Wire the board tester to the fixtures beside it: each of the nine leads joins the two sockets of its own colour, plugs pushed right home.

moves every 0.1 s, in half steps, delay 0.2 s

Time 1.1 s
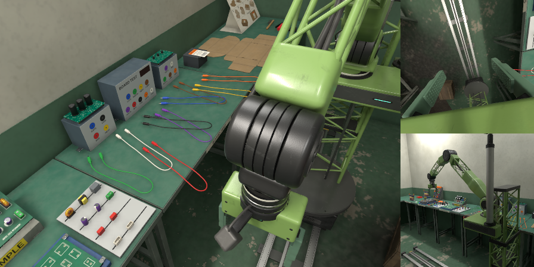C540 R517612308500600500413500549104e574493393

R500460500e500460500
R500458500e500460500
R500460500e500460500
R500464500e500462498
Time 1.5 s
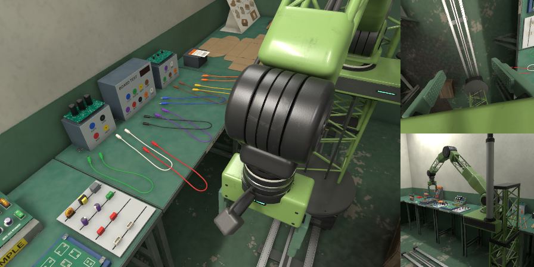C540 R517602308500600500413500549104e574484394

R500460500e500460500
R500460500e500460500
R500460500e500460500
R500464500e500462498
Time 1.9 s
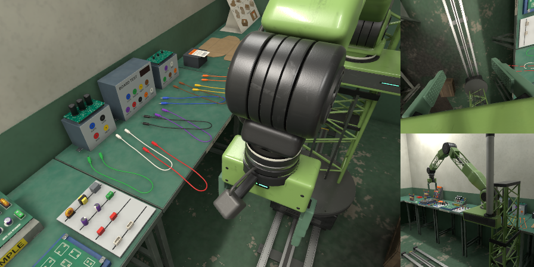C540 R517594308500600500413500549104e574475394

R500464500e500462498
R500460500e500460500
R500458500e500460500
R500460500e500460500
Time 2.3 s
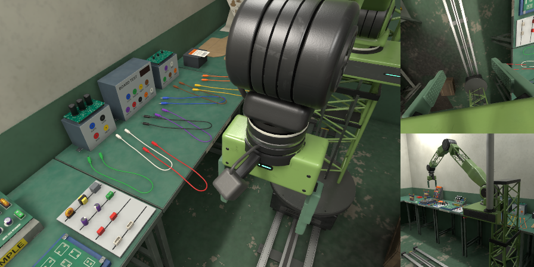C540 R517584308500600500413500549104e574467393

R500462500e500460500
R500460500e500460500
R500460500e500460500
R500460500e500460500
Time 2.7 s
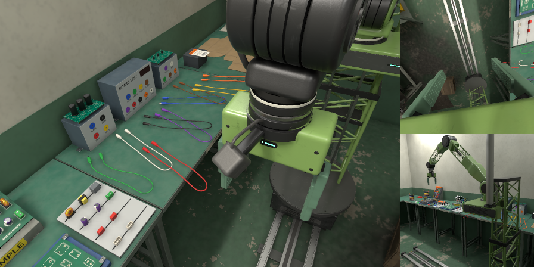C540 R517577308500600500413500549104e574458393

R500460500e500460500
R500460500e500460500
R500460500e500460500
R500462498e500460498
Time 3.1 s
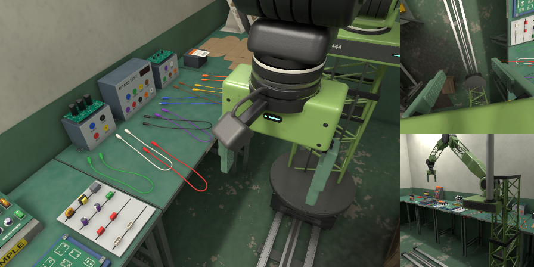C540 R517567308500600500413500549104e574449393

R500462500e500460498
R500466500e498462498
R500472500e498466498
R500482500e498478498
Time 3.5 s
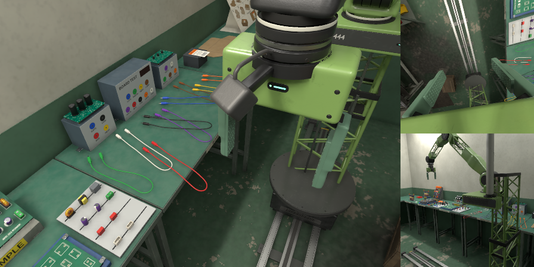C540 R517559308500600500413500549104e573441393

R500492500e500490500
hold
hold
R513500508498500502460
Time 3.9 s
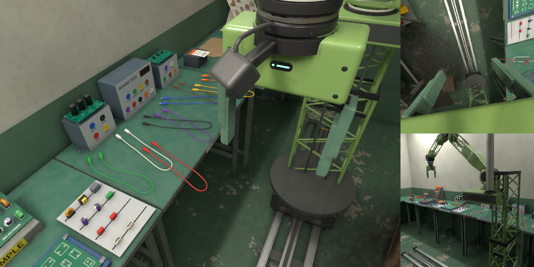C540 R517556308500600500413500549104e573438393

R528502518495500503460
R550504533493498505460
R567512544489496507460
R578524551487496506460
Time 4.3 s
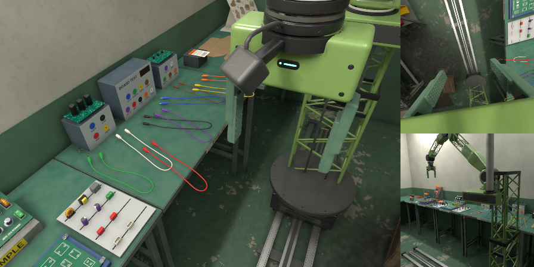C540 R523557312498600497413500549080e577432396

R581534556487498506460
R579544553487498506471
R578550549489496507500
R572558548489496507500
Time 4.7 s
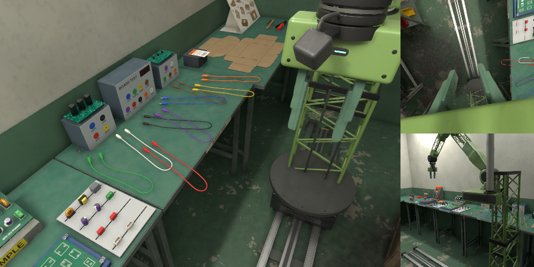C540 R538563322493599488412500547030e587422403

R568564546489496507500
R567570544489496505500
R565574541489496505500
R561578541489496505500
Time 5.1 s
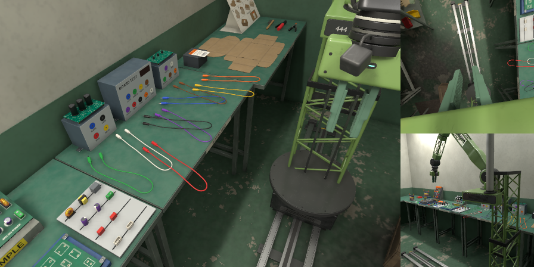C540 R554576332488597479410499544022e592420403

R561578539491496505500
R558580536491496505500
R556584534492496503500
R554586534492494503500
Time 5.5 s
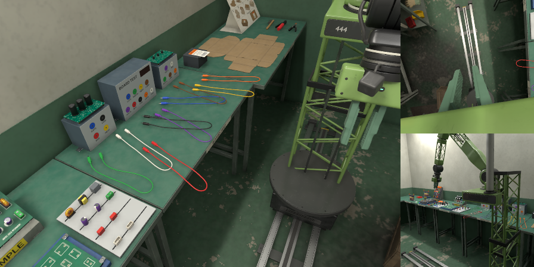C540 R567593341485595471409499542022e594426394

R552588533492494503500
R552590533492496503500
R550590531492496503500
R548592531492496503500
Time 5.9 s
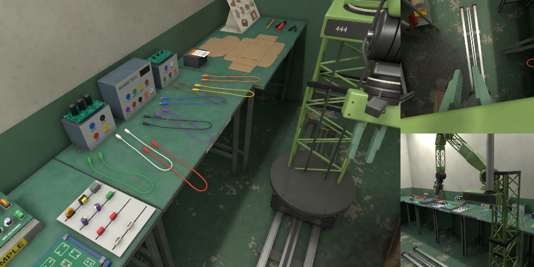C540 R579612348484592464408499538022e593441379

R546592531492496503500
R545594528492494503500
R543592526492494501500
R537580523494496501500
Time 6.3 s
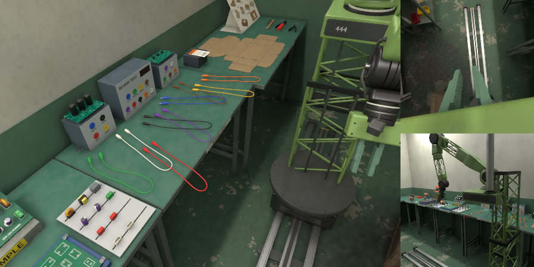C540 R589632355483589458406499535022e592465361

R530562518494498501500
R518538513496498501500
R509520507
hold
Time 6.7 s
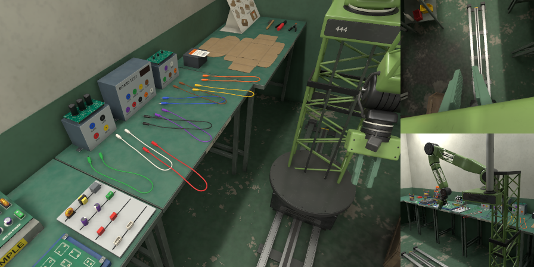C540 R596648359484587453406500533022e594486351

R502502500
hold
hold
E502500
E517497
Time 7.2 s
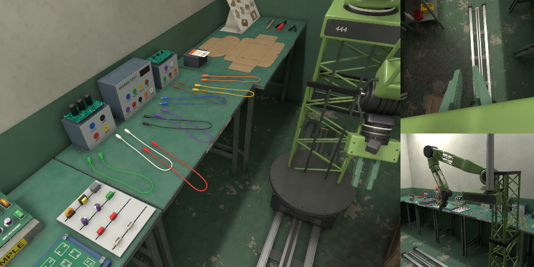C540 R597649360484587453405500532022e594487350

E546491
E581484
E611478
E630475
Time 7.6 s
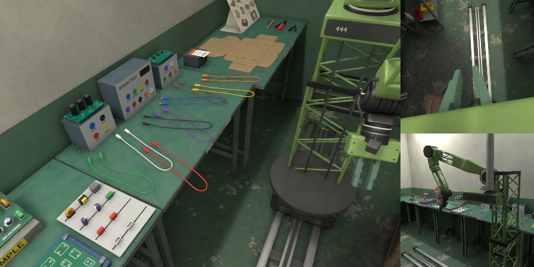C540 R597649360484587453405500532022e594487350

E634474
E622476
E596481
E560489
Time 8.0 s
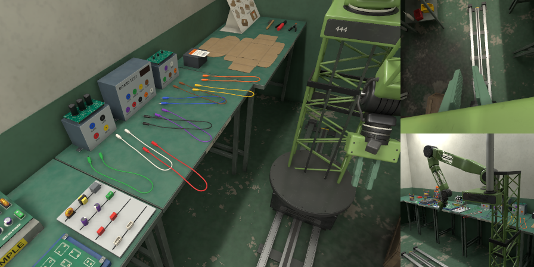C540 R597649360484587453405500532022e594487350

hold
hold
hold
hold
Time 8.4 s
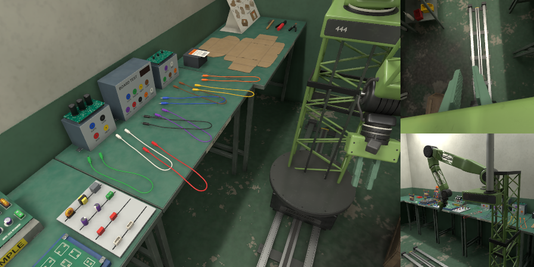C540 R597649360484587453405500532022e594487350

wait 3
B501500497
B504500491
B508500483
B511500476
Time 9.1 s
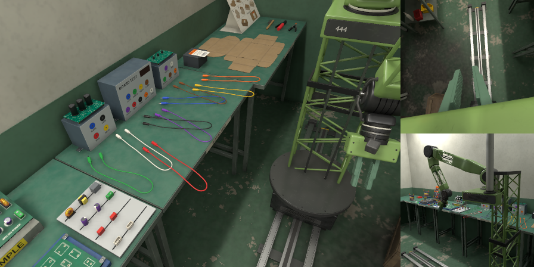C540 R594649360483587453406500534022e592487350

B514501470
B517501463
B521502456
B524503450
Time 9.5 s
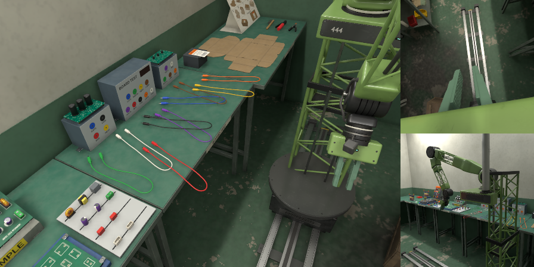C540 R576649361478587455410500543022e575487351

B528504445
B531506440
B534508434
B537510430
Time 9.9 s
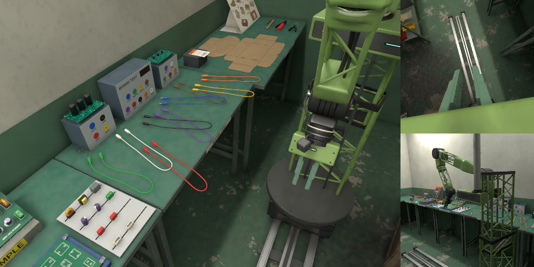C540 R550649364472587459417500556022e544487355

B539513426
B541517423
B542520421
B543523419
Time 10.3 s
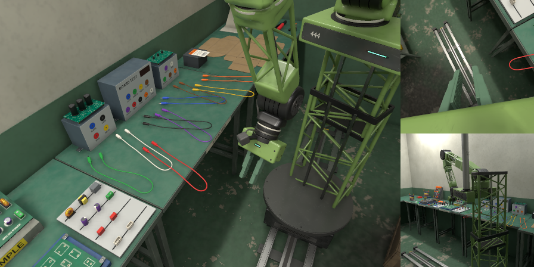C540 R514649372464587466431500573022e506487365

B542526416
B541530415
B539533415
B538535416
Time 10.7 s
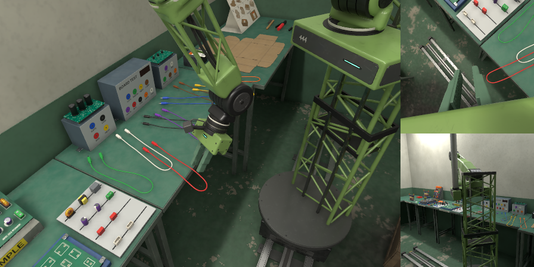C540 R480649387456587476452500588022e470487382

B535536417
B531538418
B527538420
B524538423
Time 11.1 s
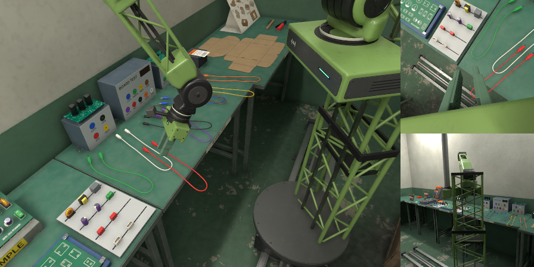C540 R452649409451587489478500598022e444487404

B521537427
B517535431
B513533435
B511530439
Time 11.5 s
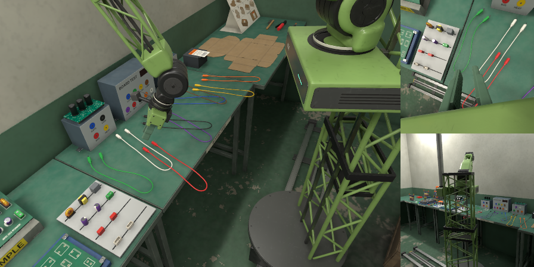C540 R441649427450587499497500600022e430487426

B509527444
B506524450
B504521457
B503518463
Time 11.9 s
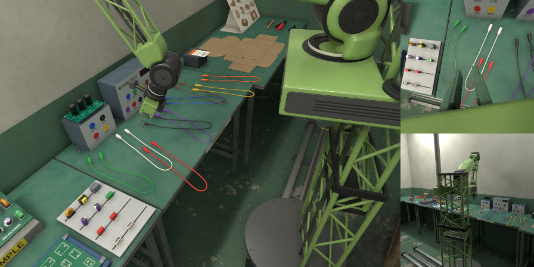C540 R437649444451587507515500599022e427487445

B502515469
B501511476
B501508484
B501504491
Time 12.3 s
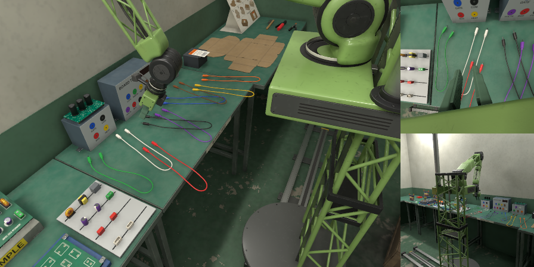C540 R437649454452587512524500597022e427487456

hold
hold
hold
hold
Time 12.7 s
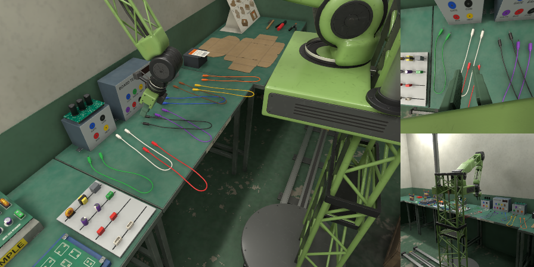C540 R437649455452587513526500597022e427487458

B500503499
B500513494
B501527487
B502538482
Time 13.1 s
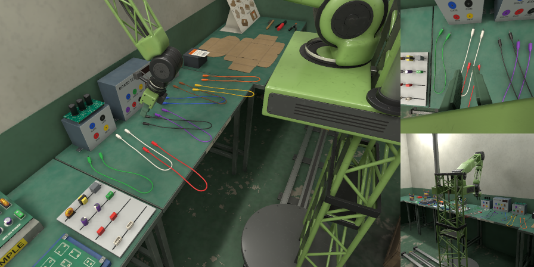C540 R437649455452587513526500597022e427487457

B502538482
B501528487
hold
hold
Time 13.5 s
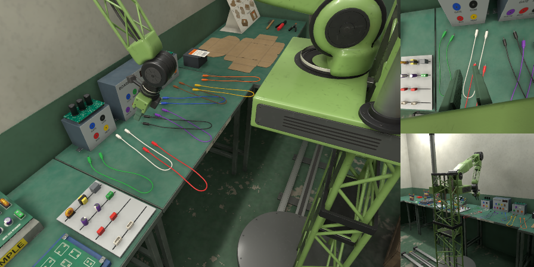C540 R431649449453587516531500595022e422487452

hold
hold
hold
hold
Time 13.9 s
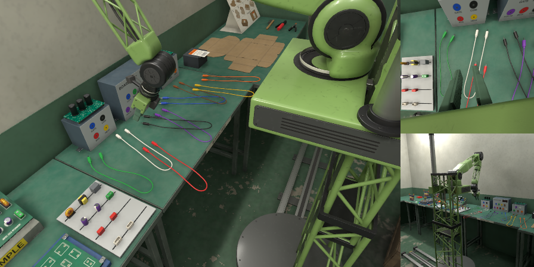C540 R432649449453587516531500595022e422487452

R500502500
R500510500500504500500
R499524503500508500500
R500546504500514500500
R502566508500522500500
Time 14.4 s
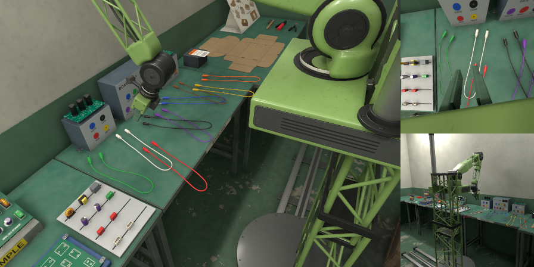C540 R432651449453587516533500594022e421490452

R501582511500528500500
R501590511500530500500
R503590510500530500500
R502586508500528500500
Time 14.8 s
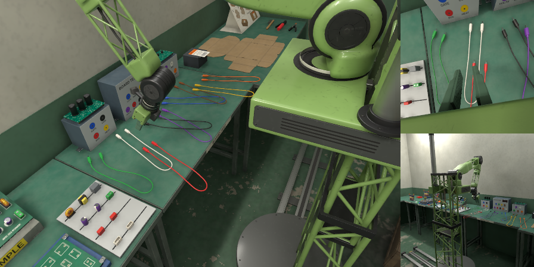C540 R432666451456587524548500587022e413508448

R504570507500524500500
R503550505502518499500
R501528502502510499500
R500514500500504500500
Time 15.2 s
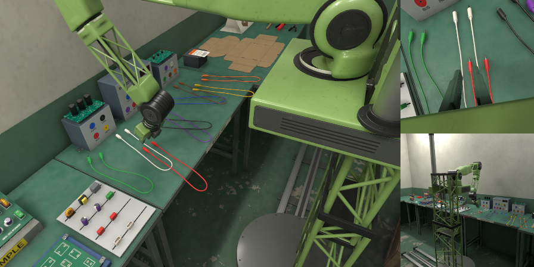C540 R433684453462587533565500576022e409524444

hold
hold
R500500500
hold
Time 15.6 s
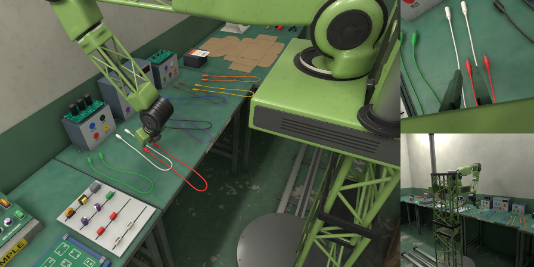C540 R433686453463587533567500574022e409526444

R498502501
R497512504500502500500
R494526506
R490542510500502500500
R490550510500502500495
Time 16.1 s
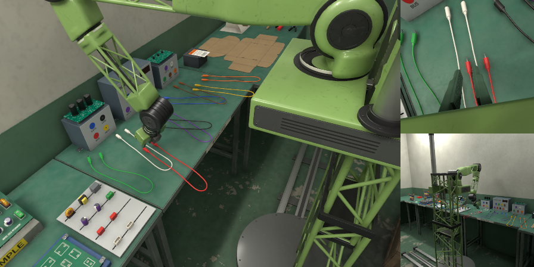C540 R432688454463587534567500574022e408529444

R491538509
R496522505
hold
hold
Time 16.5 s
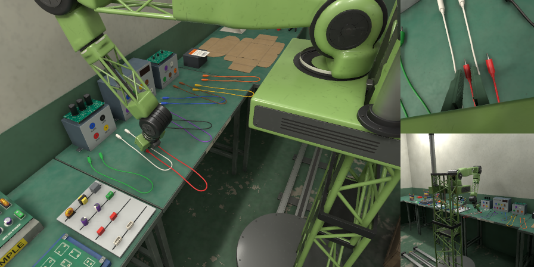C540 R430697456464587534568500573017e408536446

R500500500500500500483
hold
hold
hold
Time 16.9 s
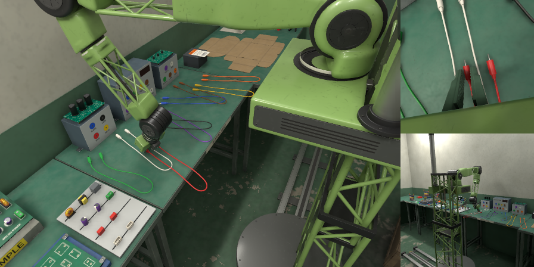C540 R430697456464587534568500573012e408536446

hold
hold
R498488496
R494474494500498500500
R478468496500494500500
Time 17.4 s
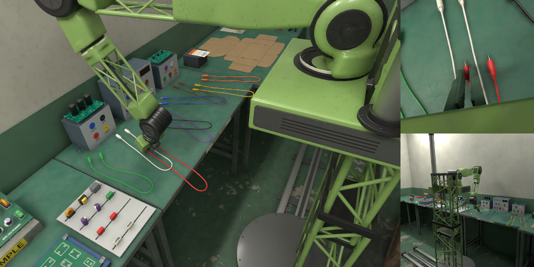C540 R430696456464587534568500573012e408535446

R455472504500492500500
R428480514500490500500
R410486519500486500500
R401488522500484500500
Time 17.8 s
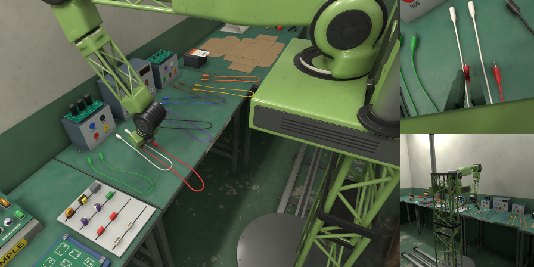C540 R421690456462587532564500577012e409526445

R399488523500484500500
R399488523500486500500
R403488523500486500500
R417490520499488503500
